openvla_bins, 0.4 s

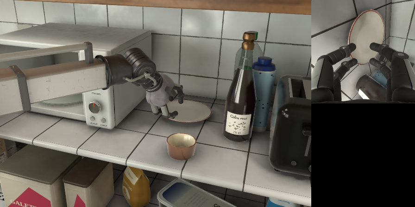R 54 6 992, 40 42 82, 41 -88 25, 27, tips 18 -21 146, 18 21 146, -18 21 146, -18 -21 146. Camera 478, 1 -91 -41

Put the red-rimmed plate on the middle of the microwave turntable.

128 152 139 128 128 128 53 128 128 128 128 128 128 128 128 128 128 128 128
